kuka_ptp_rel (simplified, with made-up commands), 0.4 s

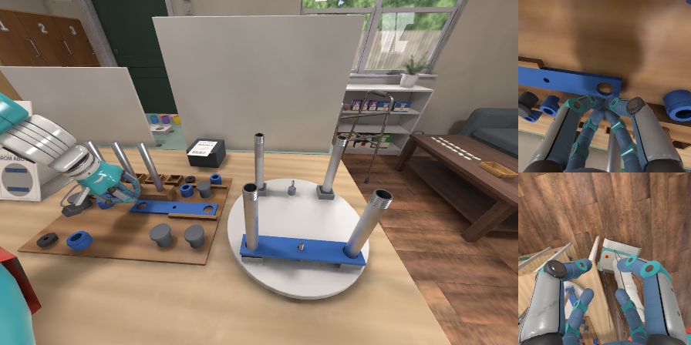R joints 57 107 -41 130 -67 91 72, 299 -401 1192, 0 0 -100, -87 49 0, 46, tips 0 -30 123, 30 0 123, 0 30 123, -30 0 123. L joints 24 96 -87 112 -164 18 -111, 260 531 838, 36 0 -93, -91 23 -35, 6, tips 0 10 123, 10 0 123, 0 -10 123, -10 0 123. Torso joints 565. Base. Head 32 36. Camera 150 46 1175, 69 43 -59, 53 -85 0

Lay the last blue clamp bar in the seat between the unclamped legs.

R: PTP_REL {A1 -0.05, A2 0.00, A3 -0.04, A4 -0.08, A5 -0.03, A6 -0.03, A7 -0.10}
R: GRIP(46.7)
L: PTP_REL {A1 -12.10, A2 -4.79, A3 13.39, A4 -3.73, A5 -0.08, A6 0.73, A7 -1.89}
L: GRIP(6.1)
